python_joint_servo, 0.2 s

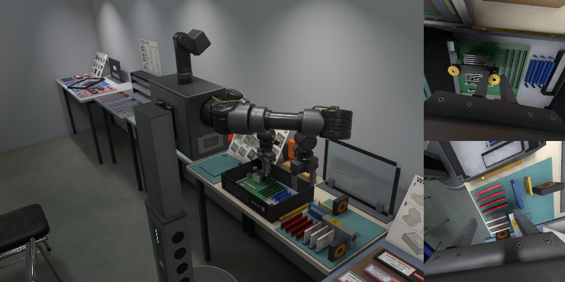R joints 96 59 -116 130 -72 -11 -105, 372 -367 232, 0 0 -100, 99 -11 0, 80. L joints 71 -3 -102 73 -74 -15 159, 472 -8 103, 0 0 -100, -12 -99 0, 24. Torso joints 878. Base. Camera -601 -1277 1054, 46 78 -42, 84 -54 -7
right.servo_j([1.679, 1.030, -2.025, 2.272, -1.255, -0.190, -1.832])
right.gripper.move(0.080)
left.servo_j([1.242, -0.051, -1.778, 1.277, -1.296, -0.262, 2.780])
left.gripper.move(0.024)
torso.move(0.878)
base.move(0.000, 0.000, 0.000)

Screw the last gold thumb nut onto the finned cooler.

right.servo_j([1.679, 1.030, -2.025, 2.271, -1.254, -0.190, -1.833])
left.servo_j([1.238, -0.049, -1.774, 1.272, -1.291, -0.263, 2.782])
left.gripper.move(0.000)
base.move(0.000, 0.000, -0.001)
